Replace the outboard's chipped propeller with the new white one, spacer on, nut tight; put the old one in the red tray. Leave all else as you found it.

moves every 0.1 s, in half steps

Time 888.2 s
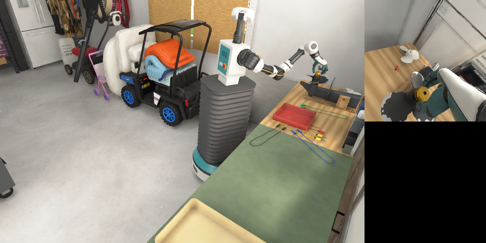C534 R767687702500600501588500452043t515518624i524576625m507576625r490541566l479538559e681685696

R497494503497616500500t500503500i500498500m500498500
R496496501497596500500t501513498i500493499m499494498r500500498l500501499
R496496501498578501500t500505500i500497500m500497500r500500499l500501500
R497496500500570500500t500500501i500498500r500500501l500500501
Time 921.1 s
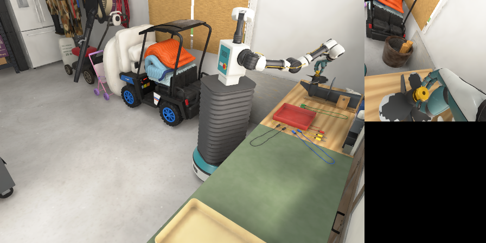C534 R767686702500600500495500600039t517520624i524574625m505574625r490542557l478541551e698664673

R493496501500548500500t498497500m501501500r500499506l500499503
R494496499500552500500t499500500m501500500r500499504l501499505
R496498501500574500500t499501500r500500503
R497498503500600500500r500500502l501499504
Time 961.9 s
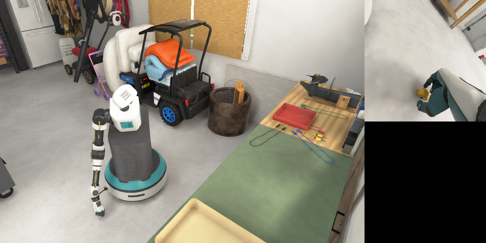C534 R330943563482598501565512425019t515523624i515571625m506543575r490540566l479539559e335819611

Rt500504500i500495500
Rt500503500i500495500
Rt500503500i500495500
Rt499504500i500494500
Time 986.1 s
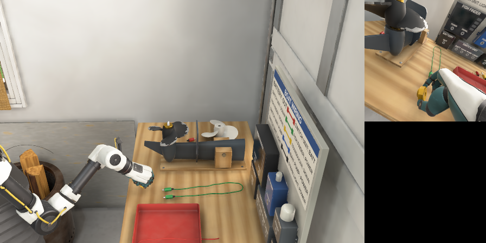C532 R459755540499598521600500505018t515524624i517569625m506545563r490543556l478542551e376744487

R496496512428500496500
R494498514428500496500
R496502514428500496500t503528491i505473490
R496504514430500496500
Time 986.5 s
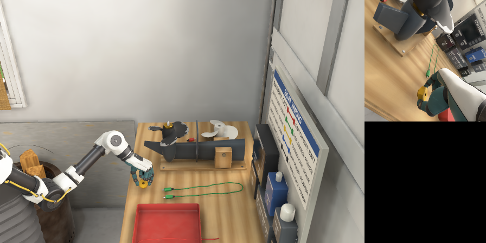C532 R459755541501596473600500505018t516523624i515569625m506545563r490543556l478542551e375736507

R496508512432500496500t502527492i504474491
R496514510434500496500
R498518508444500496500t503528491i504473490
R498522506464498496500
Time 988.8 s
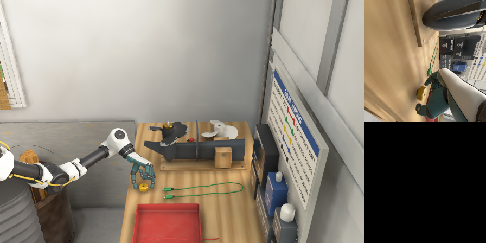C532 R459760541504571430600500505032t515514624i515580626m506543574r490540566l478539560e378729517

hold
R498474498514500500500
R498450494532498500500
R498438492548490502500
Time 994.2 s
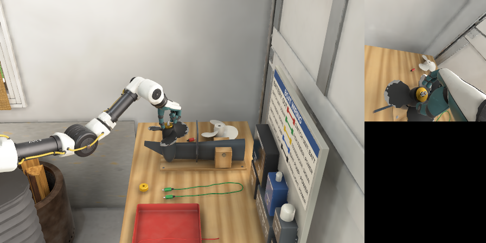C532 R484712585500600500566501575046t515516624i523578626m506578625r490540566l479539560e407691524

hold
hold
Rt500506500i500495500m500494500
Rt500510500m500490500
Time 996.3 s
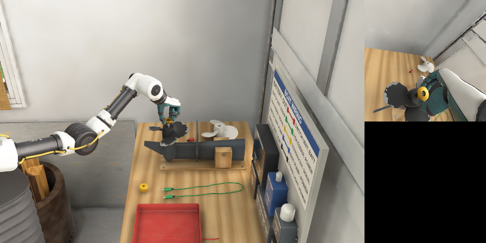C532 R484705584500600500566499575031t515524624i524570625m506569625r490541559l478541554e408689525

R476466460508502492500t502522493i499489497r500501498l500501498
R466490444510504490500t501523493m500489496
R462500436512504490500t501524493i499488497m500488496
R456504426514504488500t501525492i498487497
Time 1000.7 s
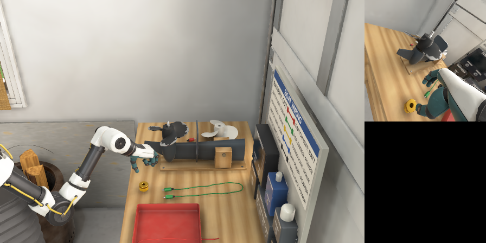C532 R461734544505599509584491553053t515513624i524581625m507581625r490540566l479540559e388738489

R516384534524530490500t500497500
R520388542524528492500t500497500i500503500m500503500
R528398554522520498500
R536412568518510504500t500498500
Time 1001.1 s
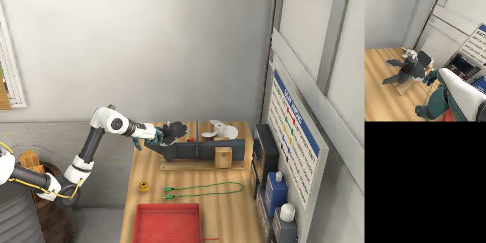C532 R466716552511597522591481538059t515510624i524584625m507584625r490540566l479540559e392731502

R546430582516498508500
R554446592514488512500
R558462598510478516500
R558474598508472518500
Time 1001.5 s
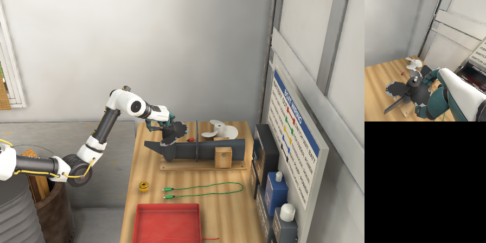C532 R476705570502595530590485541060t515509624i524584625m507584625r490540566l479540559e402715513

R550498586508474516500
R538522568508480512500
R522544540504488508500
R508554518
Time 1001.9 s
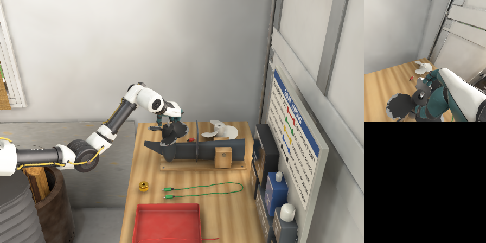C532 R484708583488594533584492553060t515509624i524584625m507584625r490540566l479540559e409702517

R500558502
R496554498
R496532498
R498512500
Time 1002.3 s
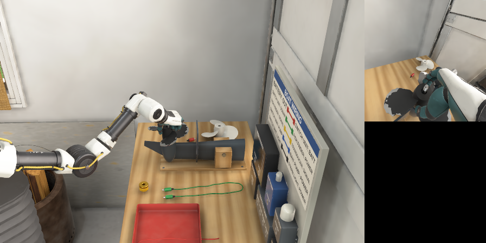C532 R484718584488593533584492554060t515509624i524584625m507584625r490540566l479540559e407706515

hold
Rt500507500i500493500m500494500
Rt500513500i500487500m500488500
Rt500512500i500487500m500488500
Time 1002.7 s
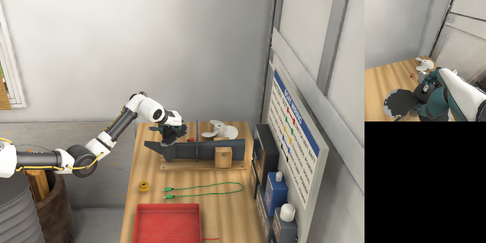C532 R484718584488593533584492554047t514515624i524577625m507577625r490540566l479540559e407706515

Rt500499500i499488500m500488500
Rt502509499i499497500m499497499r500500499
R494500500500500500500t503529493i498489497m499489495r500500497l500500498
Rt505547484i497482495m499482492
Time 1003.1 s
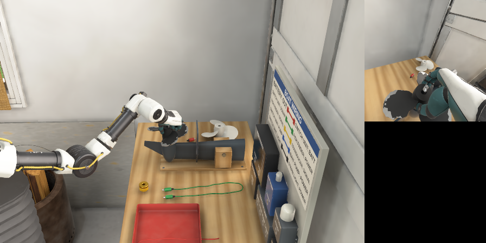C532 R484718584488593534584491554044t514516624i524576625m506576625r490540564l479540558e407707515

Rt506549481i497477493m499478491r500500497l501500497
Rt506548481i497474493m499475491r500500497
Rr500500497l501500498
Rr500500497l500500498
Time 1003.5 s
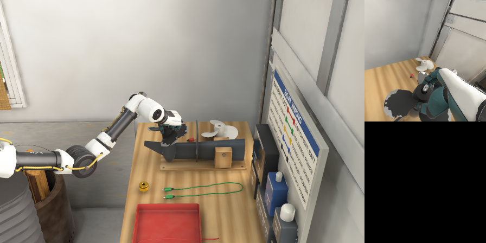C532 R484718584488593534584491554043t514518624i523576625m505575625r491540561l479540555e407707515

Rt506548480r500500497l500500498
hold
Rr500501498l500501498
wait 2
R496476500r499501498l500501499
R496454500
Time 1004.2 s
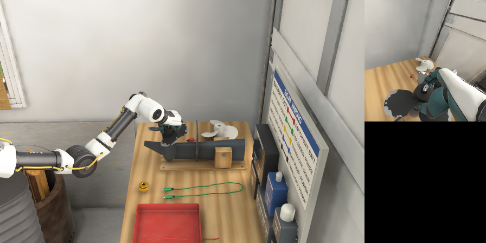C532 R484718584488593534584492554043t514518624i523576625m505576625r490541557l479541552e407706515

R498430500
R496422500m500475490r500502499l500500499
R496418498
R496422498
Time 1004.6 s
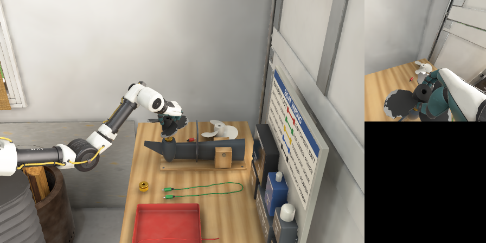C532 R484705584488593534584491554043t514518624i523576625m505575625r490543556l478542551e409700517

R498426498
R498430498500502500500
R496438490500514500500
R494448480500528500500
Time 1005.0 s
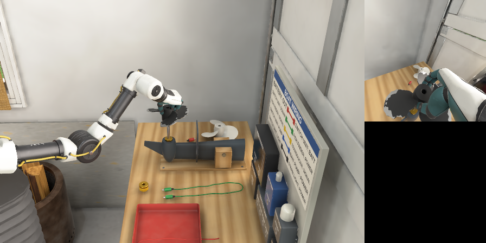C532 R484694584488593534585492553043t514518624i523576625m505575625r490543556l478541551e411693519

R492470472500536500500
R492488468500540500500
R494506458500542500500
R496516444500542500500
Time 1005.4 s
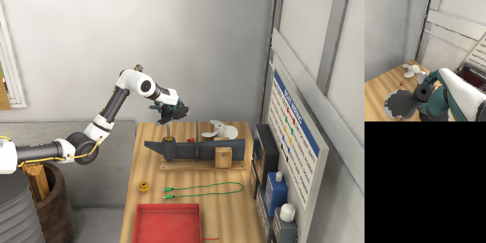C532 R484690577498593536596492527043t514518624i523576625m505575625r490543556l478541551e408698521

R496528426500542500500
R496534410500542500500
R496540400500540500500
R496544394498538500500
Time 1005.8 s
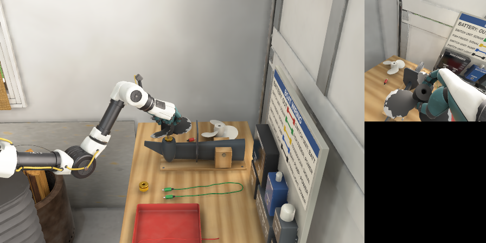C532 R484696564507593536600492503043t514518624i523576625m505575625r490543556l478541551e405710514

R494548392498536500500
R496548392498534500500t505548480
R496546394500532500500
R496546392500532500500
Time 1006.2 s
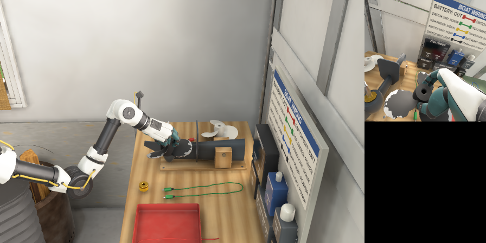C532 R484708540516593532597491477043t513518624i523575625m505575625r490543556l478541551e404722501

R496546392500532500500
R496546394498532500500
R496546394498532500500
R496546396498532500500
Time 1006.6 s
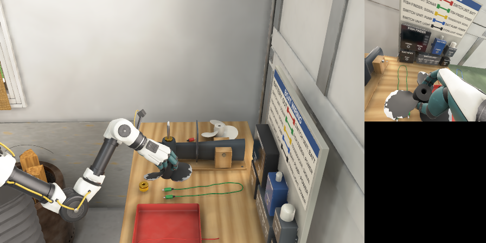C532 R484718519523593528590491456042t512518624i523575625m505575625r490543556l478541551e403730482

R496546394500534500500
R498546394500534500500
R498546394500532500500
R498546396500532500500
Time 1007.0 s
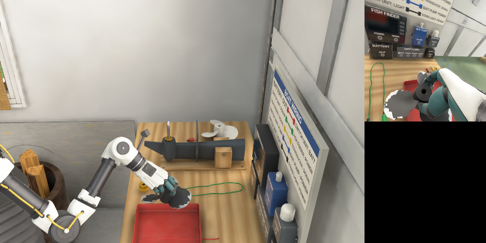C532 R484728499528593523578491438042t512518624i523575625m505575625r490543556l478541551e402731458

R496542404500530500500
R496534416498526500500
R496522440498520500500
R496512462500512500500
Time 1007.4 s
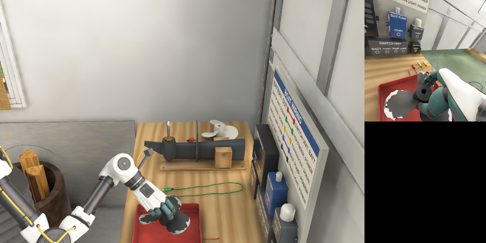C532 R484736482532593517566491425042t512518624i523575625m505575625r490543556l478541551e400726439

R496502484500506500500
R498496494
hold
hold
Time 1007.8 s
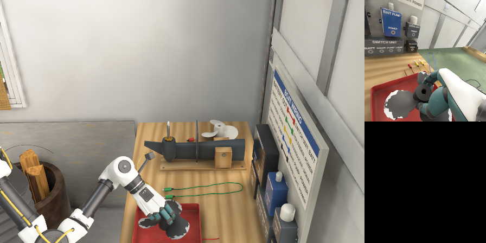C532 R484737479532593516564491423042t512518624i523575625m505575625r490543556l478541551e400724436

hold
R500514508
R500534516
R500546516t508548480
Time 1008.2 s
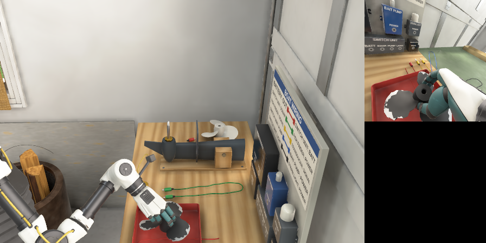C532 R485742481532593516564491423042t512518624i523575625m505575625r490543556l478541551e399727439

R498542508
R498536500
R496534500t505538488i499481495m500481493
R498520500500500500500t501514498i500493499m500493498
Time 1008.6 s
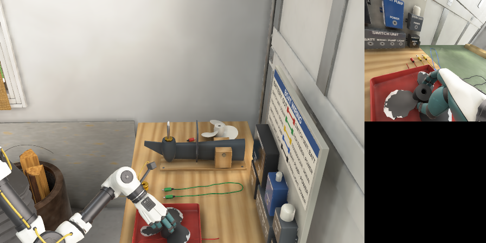C532 R485750481532593516564491423043t513517624i523575625m505575625r490543556l478541551e395731442

Rt500499500i500501500m500501500
Rt500497500i499503500m500503500
Rt500496499i499505500m500505500
Rt501488499i500513500m500513500r500498504l500499504
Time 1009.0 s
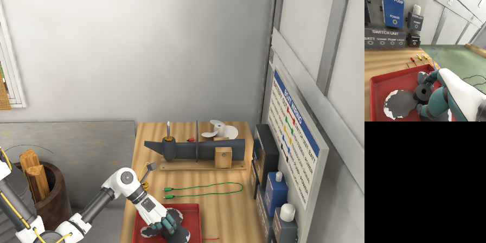C532 R485751481532593516564491423052t513513624i523580625m505580625r490543556l478541551e395732442

Rt502491500i501510500m501509500r500499504l500499503
Rt502496501i501503500m501503500r500498507l501498506
Rl500500503
Rt501502500r500500503l500500503
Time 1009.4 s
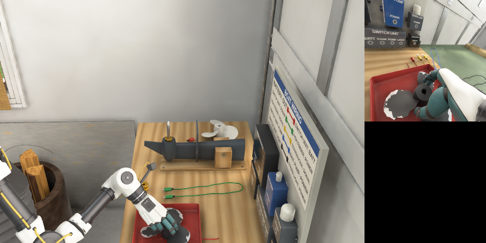C532 R485751481532593516564491423064t515507625i524586626m506586626r490541563l478540557e395732442

Rt500502500r500500502l500500502
Rr500500502
hold
Rr500500502l501500501
R498482500
R498456500
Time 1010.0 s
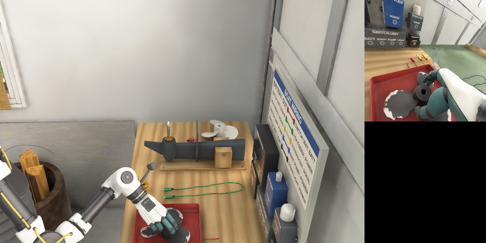C532 R485749481532593516564491423063t515508625i524586626m506586626r490541566l479540559e395732442

R498430502
R500418504498500500500
R514414514490502500500t500499500i500501500m500501500
R534410528480504502500
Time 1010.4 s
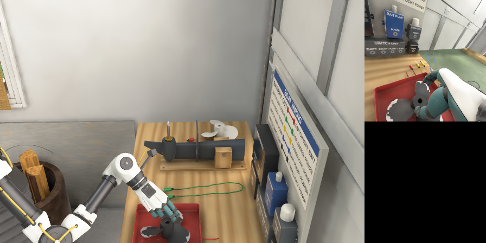C532 R487734482532594512563489423063t515508625i524586626m506586626r490541566l479540559e401728444

R550412544474506504500t500498500
R560412554470506506500i500501500m500501500
R562414556470506506500
R564412554472504506500
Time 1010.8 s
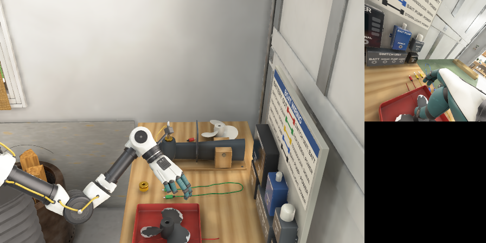C532 R498718492528596493561477424066t515506625i524587626m506587626r490541566l479540559e411724476

R562412552474504506500
R562414550476504504500
R556424546478504504500
R546438538482502504500
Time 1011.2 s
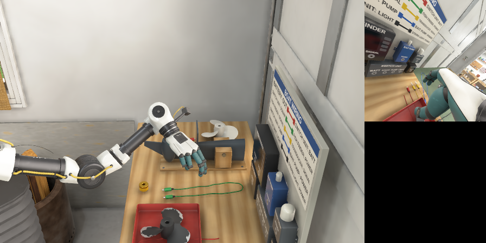C532 R509704499523595479560469427066t515506625i524587626m506587626r490541566l479540559e419705498

R530456526488502502500
R512476512
hold
hold
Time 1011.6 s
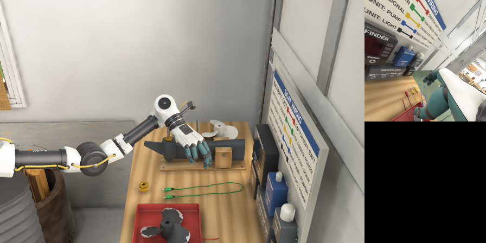C532 R513699503522594474560466428066t515506625i524587626m506587626r490541566l479540559e420695504

hold
hold
B501500501
B505499505
B512498511
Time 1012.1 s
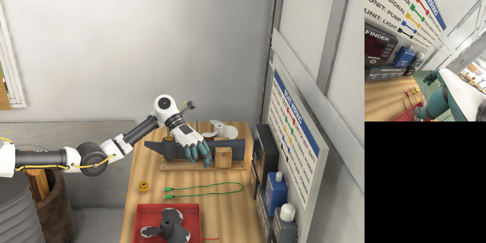C532 R513699504523594474560466428066t515506625i524587626m506587626r490541566l479540559e421696504

B520497517
B526496523
R502500506 B532495529
B536494533
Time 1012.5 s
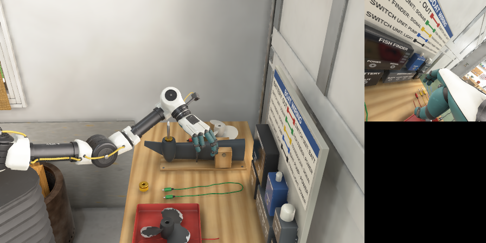C532 R521699523524594475565466432066t515506625i524587626m506587626r490541566l479540559e428695518

B541494537
B543494539
B546494542
B547493543
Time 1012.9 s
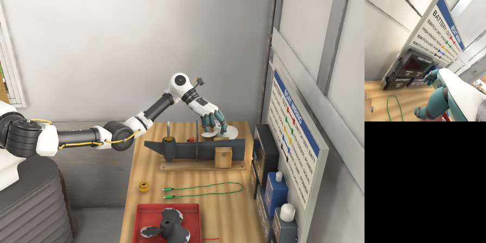C532 R531699558527594478572466440066t515506625i524587626m506587626r490541566l479540559e439695542

B547493542
B545494541
B543494539
B540494537
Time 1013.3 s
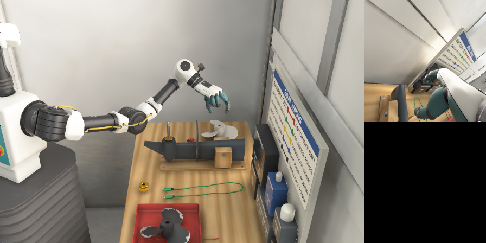C532 R537699596529594482579466449066t515506625i524587626m506587626r490541566l479540559e448696569

B535495532
B530496528
B524496522
B519497517
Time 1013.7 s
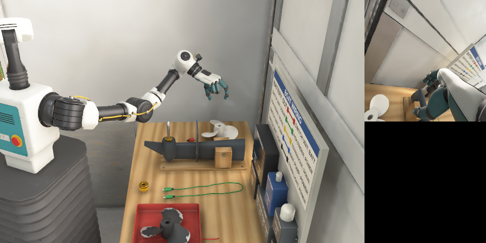C532 R538699623531594484583466456066t515506625i524587626m506587626r490541566l479540559e452696588

B512498511
hold
hold
hold
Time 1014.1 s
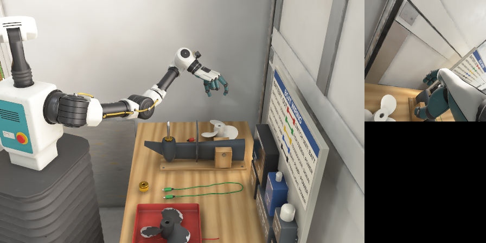C532 R538699629531594485584466458066t515506625i524587626m506587626r490541566l479540559e453696592

hold
hold
hold
hold
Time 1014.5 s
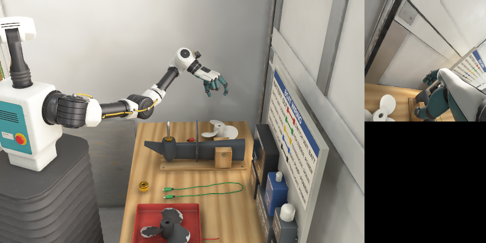C532 R538699629531594485584466458066t515506625i524587626m506587626r490541566l479540559e453695593

hold
hold
R502530506512498500500
R508568516524498502500
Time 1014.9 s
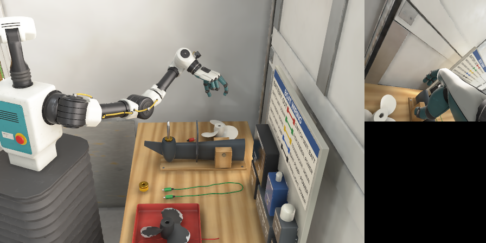C532 R538699629531594485584466458066t515506625i524587626m506587626r490541566l479540559e453696592

R512600522532496504500
R514608524536496506500
R514612526538496508500
R514610526536496508500
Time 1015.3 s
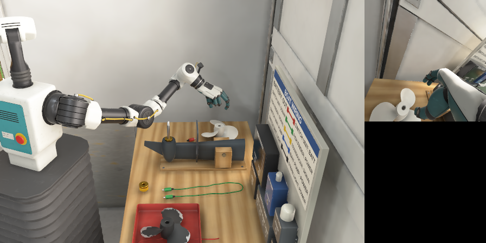C532 R542722635527596509586480453066t515506625i524587626m506587626r490541566l479540559e453705587

R510592522530498508500
R508570516524498506500
R502536508
R500512500
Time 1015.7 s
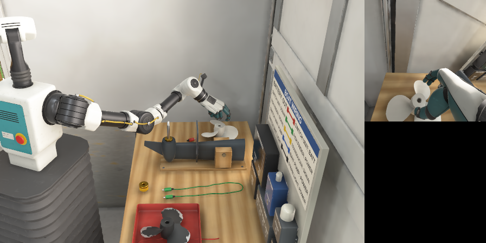C532 R544737639523594525587492452066t515506625i524587626m506587626r490541566l479540559e453709584

hold
R496496498
hold
hold
R496518498
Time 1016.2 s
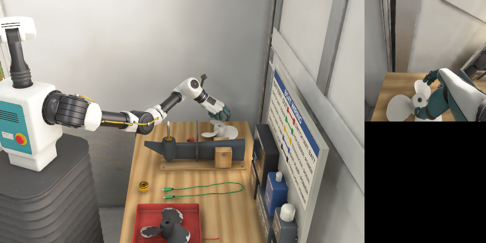C532 R544737639523594525587491452066t515506625i524587626m506587626r490541566l479540559e453709583

R496540498t501506500i500498500m500497500r500500499
R496554498t500502500m500498500r500499500
R498548498t501508500i500496500m500495499r500500499
R498542498t500501500i500498500m500499500r500499500
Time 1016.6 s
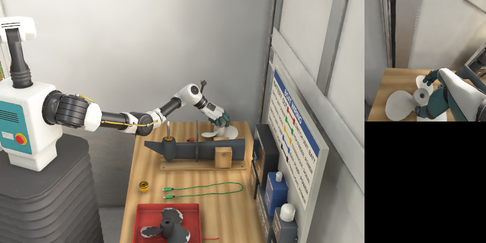C532 R544745639523594525587491452061t515510625i524586626m506585626r490540566l479540559e452711583

R496538498t500508500i500497500m500496500r500500499
R496524498t500498500i500500499m500501500r500500501
Rt500497500i500501500
Ri500501500
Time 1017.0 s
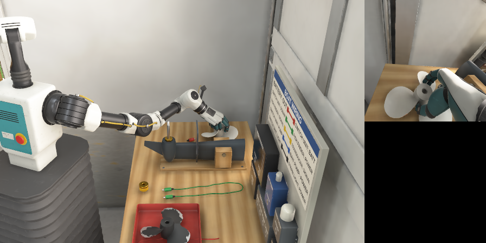C532 R544752639523594525587491452056t515512625i524584625m506583625r490540566l479540559e451712583

Rt500506500i500493500m500494500
Rt500512500i500488500m500488500
Ri500488500m500488500
Rt500498499i500488500m500495500
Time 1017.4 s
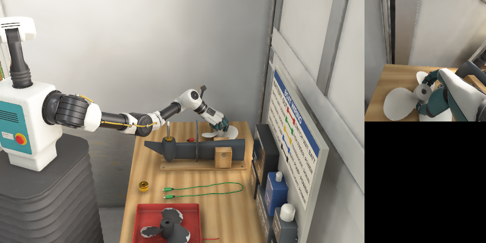C532 R544752639523594525587491452047t515515625i524577626m506577626r490540567l479540559e451712583

Rt501509498i499497499m500496498r500500499
Rt503530493i498490498m500489496r500500497l500500498
Rt505548484i498483495m500482493
Rt506550481i498478494m499479492r500500497l500500497
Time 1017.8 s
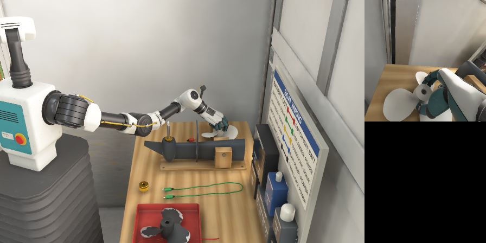C532 R543752639523594525587491452044t515517624i524576625m506575625r490540564l479540558e451712583

Rt506549480i498476493m499476491r500500497
Ri497475493m499475491r500500497l501501498
Rr500500497l501501498
Rr500500497l500501498
